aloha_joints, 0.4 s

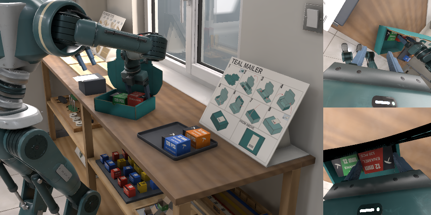R joints 71 33 -95 92 59 -68 62, 514 -137 67, 26 1 -96, 7 -100 1, 85. L joints 84 48 -98 99 105 -55 46, 473 123 175, 2 -51 -86, 5 -86 51, 58. Torso joints 397. Base. Camera -821 -1225 669, 76 55 -36, 58 -81 -1
[1.466, 0.839, -1.709, 1.723, 1.841, -0.955, 0.807, 0.53, 1.236, 0.583, -1.665, 1.602, 1.027, -1.181, 1.079, 0.78, 0.397, 0.000, 0.000, 0.000]

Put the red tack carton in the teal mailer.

[1.466, 0.839, -1.708, 1.724, 1.841, -0.955, 0.807, 0.53, 1.209, 0.575, -1.671, 1.573, 1.006, -1.155, 1.075, 0.76, 0.397, 0.000, 0.000, 0.000]
